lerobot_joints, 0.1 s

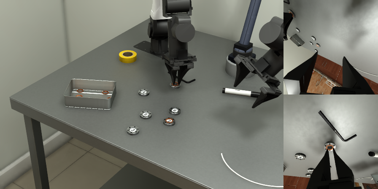R joints 51 -6 133 36 89 -2, 221 -103 22, 18 23 -96, -79 61 0, 14. L joints 20 -32 140 36 74 19, 262 163 98, 45 -46 -77, 21 89 -40, 75. Camera 1264 657 771, -64 -56 -53, -65 76 0
{"right_j1.pos": 50.7, "right_j2.pos": -5.8, "right_j3.pos": 132.7, "right_j4.pos": 36.1, "right_j5.pos": 89.5, "right_j6.pos": -1.7, "right_grip.pos": 19, "left_j1.pos": 19.8, "left_j2.pos": -32.4, "left_j3.pos": 140.2, "left_j4.pos": 35.5, "left_j5.pos": 73.9, "left_j6.pos": 19.0, "left_grip.pos": 100}

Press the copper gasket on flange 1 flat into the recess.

{"right_j1.pos": 50.7, "right_j2.pos": -6.9, "right_j3.pos": 133.8, "right_j4.pos": 35.0, "right_j5.pos": 89.5, "right_j6.pos": -1.7, "right_grip.pos": 19, "left_j1.pos": 19.8, "left_j2.pos": -32.4, "left_j3.pos": 140.2, "left_j4.pos": 35.5, "left_j5.pos": 73.9, "left_j6.pos": 19.0, "left_grip.pos": 100}
